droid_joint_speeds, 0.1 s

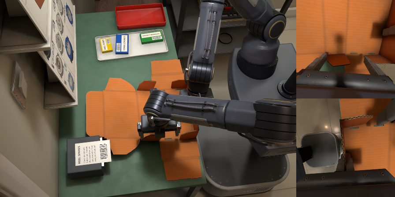R joints -18 47 25 108 -41 41 -17, 365 62 21, 0 17 -98, 100 -3 -1, 3. L joints 2 42 18 88 -32 64 -63, 503 140 55, -8 -3 -100, -100 5 8, 110. Torso joints 425. Base. Camera 620 555 1035, -8 -49 -87, -99 12 3

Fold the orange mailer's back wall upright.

[0.00, 0.00, 0.00, 0.00, 0.00, 0.00, 0.00, 1.00, 0.01, -0.18, 0.03, 0.18, 0.04, 0.01, 0.02, 0.01, 0.000, 0.000, 0.000, 0.00]
